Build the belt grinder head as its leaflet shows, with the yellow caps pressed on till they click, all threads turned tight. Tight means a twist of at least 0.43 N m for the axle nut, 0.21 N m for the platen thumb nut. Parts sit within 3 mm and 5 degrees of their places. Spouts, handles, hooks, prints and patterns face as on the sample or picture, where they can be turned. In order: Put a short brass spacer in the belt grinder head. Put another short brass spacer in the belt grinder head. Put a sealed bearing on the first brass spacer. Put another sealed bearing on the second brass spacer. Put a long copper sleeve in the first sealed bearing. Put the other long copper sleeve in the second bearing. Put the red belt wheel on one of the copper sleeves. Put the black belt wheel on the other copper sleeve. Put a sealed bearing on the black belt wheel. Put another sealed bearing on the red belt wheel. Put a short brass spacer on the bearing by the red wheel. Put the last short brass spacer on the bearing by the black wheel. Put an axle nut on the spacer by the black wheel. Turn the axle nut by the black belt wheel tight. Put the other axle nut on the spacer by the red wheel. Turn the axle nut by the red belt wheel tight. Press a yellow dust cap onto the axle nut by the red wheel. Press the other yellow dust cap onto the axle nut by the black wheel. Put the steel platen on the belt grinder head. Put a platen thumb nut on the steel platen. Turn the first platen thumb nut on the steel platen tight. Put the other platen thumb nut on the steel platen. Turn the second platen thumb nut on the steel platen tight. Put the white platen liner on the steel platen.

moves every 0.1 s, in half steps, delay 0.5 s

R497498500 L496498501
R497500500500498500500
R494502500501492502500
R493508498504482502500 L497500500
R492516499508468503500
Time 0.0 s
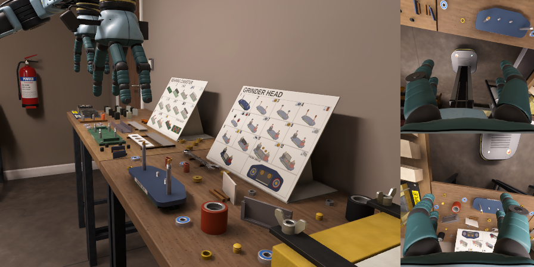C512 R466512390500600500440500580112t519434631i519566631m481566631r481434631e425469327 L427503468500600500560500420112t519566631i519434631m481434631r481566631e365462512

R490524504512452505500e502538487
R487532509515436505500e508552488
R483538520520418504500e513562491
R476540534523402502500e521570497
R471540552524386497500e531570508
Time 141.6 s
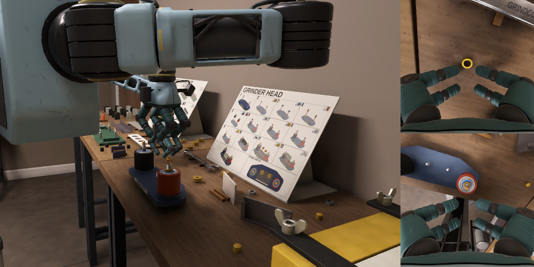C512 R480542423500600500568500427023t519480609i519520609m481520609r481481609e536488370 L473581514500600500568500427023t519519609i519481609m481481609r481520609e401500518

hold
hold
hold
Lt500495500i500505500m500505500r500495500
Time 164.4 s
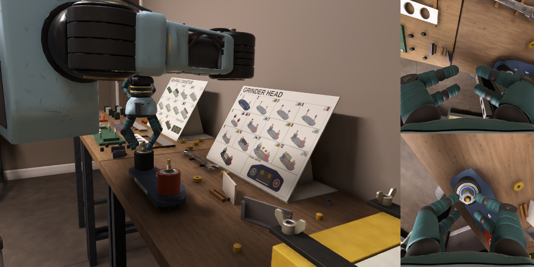C512 R462555465500600501598500520026t519479631i519521631m481521631r481479631e517495410 L450532514501600499568499427024t519520609i519480609m481481609r481520609e374484517

R504498517500368500500
R501498513500388500500
R499500508502424499500
hold
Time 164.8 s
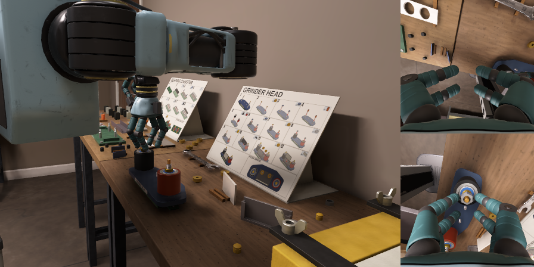C512 R465555467500600501550499586026t519479631i519521631m481521631r481479631e517494410 L450532514501600499568499427024t519520609i519480609m481481609r481520609e374484517

hold
hold
R500498497
hold
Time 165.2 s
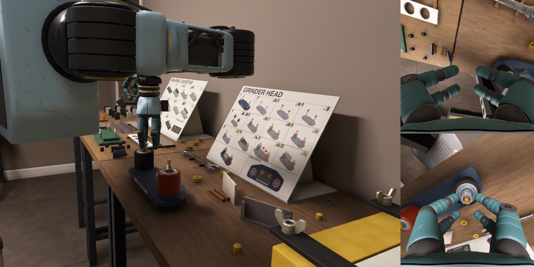C512 R466555470500600501486499599026t519479631i519521631m481521631r481479631e516494411 L450532514501600499568499427024t519520609i519480609m481481609r481520609e374484517

R500498497500498500500t500504500i500495500m500496500r500505500
R500498497500492500500
R500498497498488501500t500504500i500495500m500496500
Rt500504500i500495500m500496500r500505500
R502498499500492500500t500504500i500495500m500496500r500505500
R502498499500494500500t500499500i500500499m500496500r500505500
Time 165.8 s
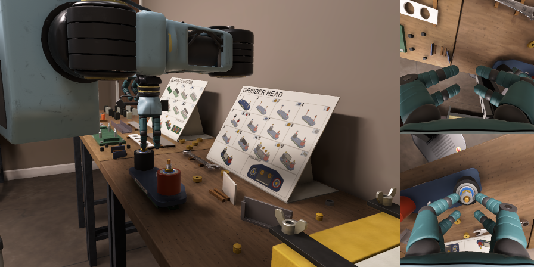C512 R466555470500600501480499598026t519479631i519521631m481521631r481479631e516494411 L450532514501600499568499427024t519520609i519480609m481481609r481520609e374484517

Ri500500499m500496500r500504500
R500500497500496500500t500501500i500498499m500498500r500501500
R500500494500514500500t500507498i500489497m500493497r500507497
R499500490500544500500t500513496i500481493m500486493r500515493
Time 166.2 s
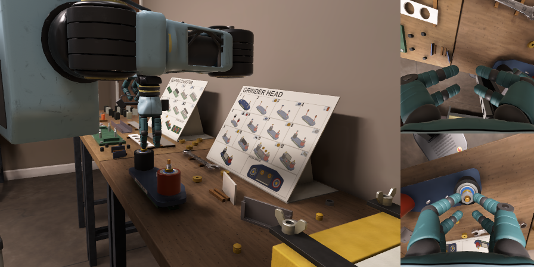C512 R466555470500600500475500597017t519484631i519516631m481516631r481485631e515494412 L450532514501600499568499427024t519520609i519480609m481481609r481520609e374484517

R500500484500582500500t500516493i500476489m500481490r500520489
R497500479500616500500r500516491
R495500476500638500500i500477489m500486493r500514492
R490500477500648500500
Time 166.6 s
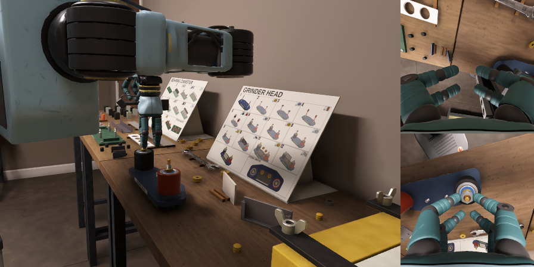C512 R466555470500600500472500596017t519483631i519517631m481512631r481489631e515494412 L450532514501600499568499427024t519520609i519480609m481481609r481520609e374484517

R486500478500652500500t500514494
R483500483500652500500e497512503
R480500486500654500500
R477500491500654500500
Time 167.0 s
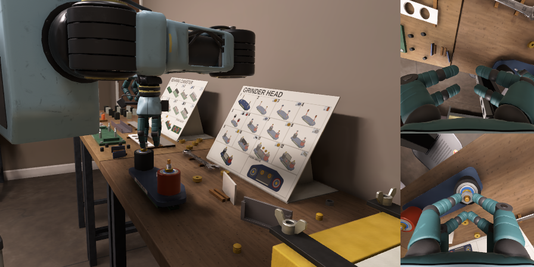C512 R466555468500600500518500598013t519485630i519515631m481506628r481495628e517494410 L450532514501600499568499427024t519520609i519480609m481481609r481520609e374484517

R478500496500654500500
R477500501500652500500
R478500506501652502500
R479500510501654502500
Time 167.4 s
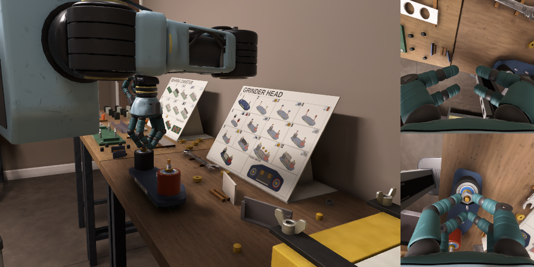C512 R464555465500600500586500551013t519485630i519515631m481506628r481495628e517495410 L450532514501600499568499427024t519520609i519480609m481481609r481520609e374485517

R485500513501654502500
R488500516500654500500
R493500519500652500500
R497500521500652500500
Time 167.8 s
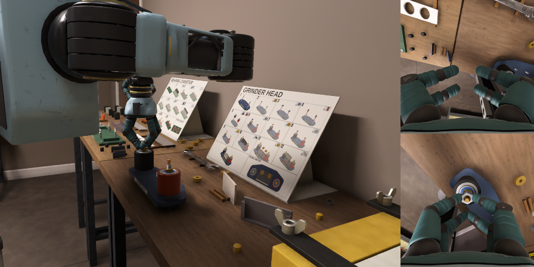C512 R460555465500600500595500468013t519485630i519515631m481506628r481495628e515496412 L450532514501600499568499427024t519520609i519480609m481481609r481520609e374485517

R501500520500652500500
R507500520500654500500
R512500516500654500500
R516500515502654499500
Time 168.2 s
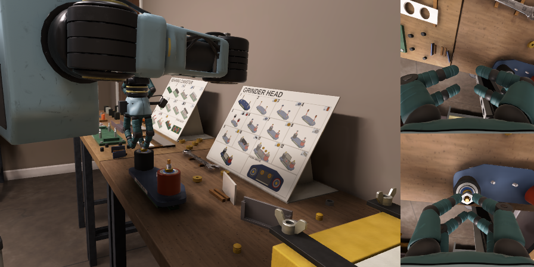C512 R458555468500600500537500407013t519485630i519515631m481506628r481495628e512497414 L450532514501600499568499427024t519520609i519480609m481481609r481520609e374485517

R519500510502652499500
R521500506502652499500e505516493
R523500502500644500500e508518491
R520500499500628500500e508516491
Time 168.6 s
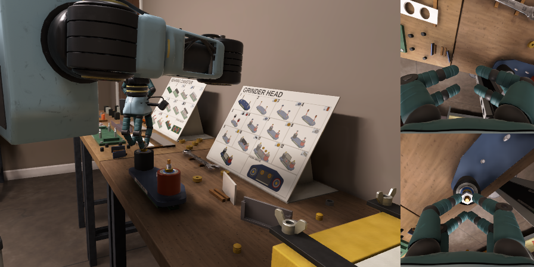C512 R458555471500600499454499411013t519485630i519515631m481506628r481495628e510498416 L450532514501600499568499427024t519520609i519480609m481481609r481520609e374484517

R515500495500596500500e505504496
R509500495502558499500e505502496
hold
hold
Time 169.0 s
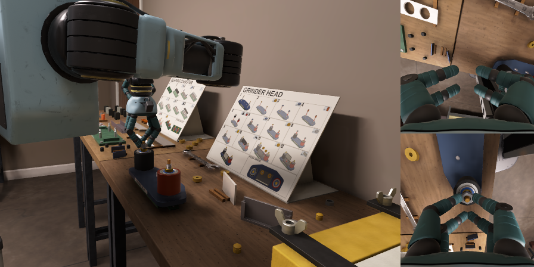C512 R461555474500600500403500477013t519485630i519515631m481506628r481495628e511500415 L450532514501600499568499427024t519520609i519480609m481481609r481520609e374484517

hold
hold
R500500497500496500500t500510496i500481492m500490495r500511495
R497500497500488500500t500504499i500494498m500496499r500504499
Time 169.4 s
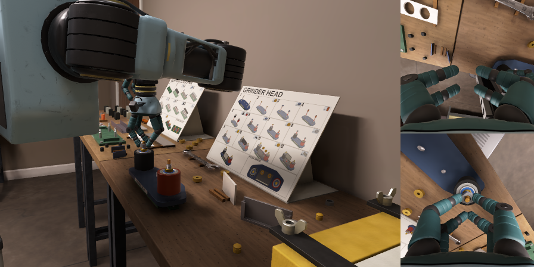C512 R463555474500600500404500529013t519485630i519515631m481506628r481495628e512501414 L450532514501600499568499427024t519520609i519480609m481481609r481520609e374485517

R493498498500464500500t500499500i500501500m500501500r500499500
R490500498500434500500t500497500i500503500m500503500r500497500
R485500498500400500500t500495500i500505500m500505500r500495500
R480498496500374500500t500494500i500505500m500509501r500489501
R479498491500360500500t500497500i500505500m500510502r500489502
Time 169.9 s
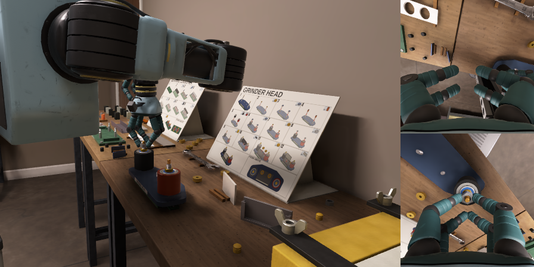C512 R463555474500600500404500529013t519485630i519515631m481506628r481495628e512501414 L450532514501600499568499427024t519520609i519480609m481481609r481520609e374485517

R480498486500354500500i500502500m500509502r500490502
R481498482501352502500
R486498478501350502500i500499500r500496501
R490498477500350500500m500502501
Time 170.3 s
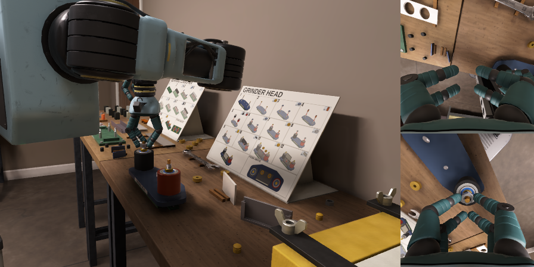C512 R461555474500600500400500491021t519481631i519519631m481510628r481491629e511500415 L450532514501600499568499427024t519520609i519480609m481481609r481520609e374485517

R495500476500350500500
R500500476500352500500
R505498475500352500500
R509498477500352500500
